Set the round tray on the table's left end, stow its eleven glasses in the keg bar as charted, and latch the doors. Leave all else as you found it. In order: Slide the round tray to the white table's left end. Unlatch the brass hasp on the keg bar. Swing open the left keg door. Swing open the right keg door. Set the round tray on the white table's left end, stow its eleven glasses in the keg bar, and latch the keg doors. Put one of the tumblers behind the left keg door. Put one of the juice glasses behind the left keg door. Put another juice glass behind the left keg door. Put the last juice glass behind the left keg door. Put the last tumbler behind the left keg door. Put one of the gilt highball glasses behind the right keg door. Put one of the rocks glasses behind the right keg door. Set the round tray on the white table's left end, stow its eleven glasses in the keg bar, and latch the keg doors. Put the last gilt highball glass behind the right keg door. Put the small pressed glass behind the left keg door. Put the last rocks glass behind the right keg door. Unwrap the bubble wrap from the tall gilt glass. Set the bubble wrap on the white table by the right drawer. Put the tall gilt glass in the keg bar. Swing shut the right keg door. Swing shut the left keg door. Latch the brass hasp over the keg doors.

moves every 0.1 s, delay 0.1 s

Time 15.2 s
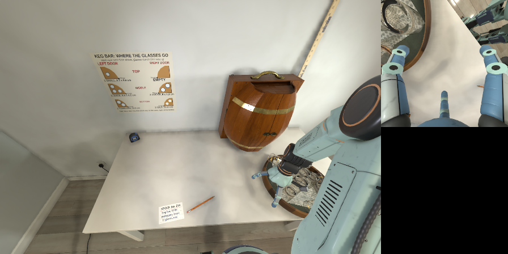C543 R600669318495600491404493474142t500418647i571541647m429541647e580531293 E497543

R499528501
R497522501500501500500
R495516500
R491510500
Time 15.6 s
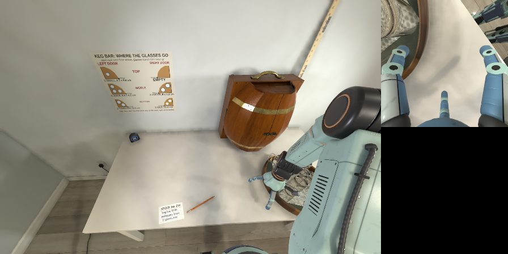C543 R599681319495600492403493476142t500418647i571541647m429541647e583538299 E497543

R487505502500499499500
R482501504500498499500
R476500505500497500500
R470500503499493500500t500510505
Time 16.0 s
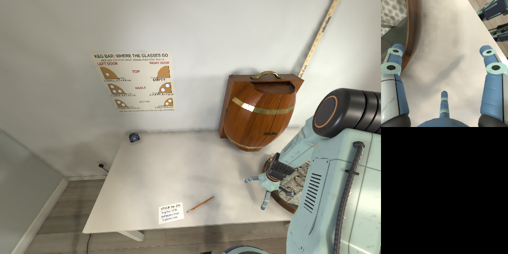C542 R593683320497600492403495475142t500407641i571541647m429541647e578538302 E497543

R466500500499489500500t500517508
R467500496500486501500t500520509
R469500493500485501500t500523509
R471500493499486501500t500524509
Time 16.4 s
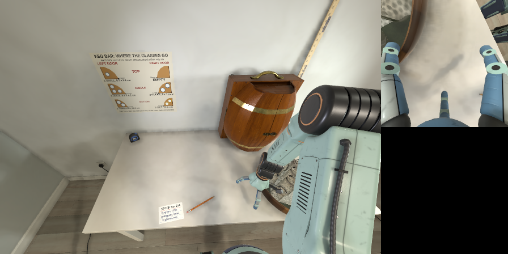C543 R581683320498600491408495460142t500407642i571541647m429541647e571537303 E497543

R473500495499489501500t500525509
R482500496499493502500t500525508
R491500498t500524508
Rt500522506
